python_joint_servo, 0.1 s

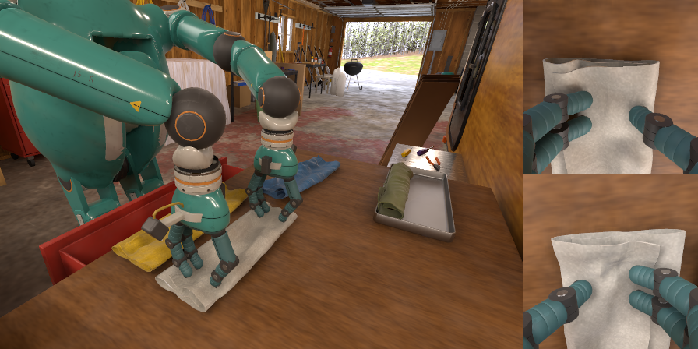R joints 86 46 -93 65 98 -69 -144, 566 -234 824, -1 -1 -100, -100 1 1, 30, tips 0 -24 146, 12 23 146, -12 23 147. L joints 90 5 -80 29 -92 77 41, 570 -27 825, 0 0 -100, 100 -1 0, 30, tips 0 24 145, 12 -23 146, -12 -23 146. Torso joints 481. Base. Camera 810 -473 1138, -47 78 -41, 85 53 3
right.servo_j([1.509, 0.805, -1.617, 1.130, 1.719, -1.196, -2.519])
right.gripper.move(0.030)
right.move_thumb(0.000, -0.024, 0.146)
right.move_index(0.012, 0.023, 0.146)
right.move_middle(-0.012, 0.023, 0.147)
left.servo_j([1.574, 0.094, -1.391, 0.515, -1.598, 1.346, 0.715])
left.gripper.move(0.030)
left.move_thumb(0.000, 0.024, 0.145)
left.move_index(0.012, -0.023, 0.146)
left.move_middle(-0.012, -0.023, 0.146)
torso.move(0.481)
base.move(0.000, 0.000, 0.000)

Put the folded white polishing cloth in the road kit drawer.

right.servo_j([1.518, 0.803, -1.644, 1.129, 1.735, -1.179, -2.520])
right.move_index(0.012, 0.023, 0.147)
left.servo_j([1.569, 0.096, -1.393, 0.521, -1.600, 1.341, 0.719])
left.move_middle(-0.012, -0.023, 0.147)
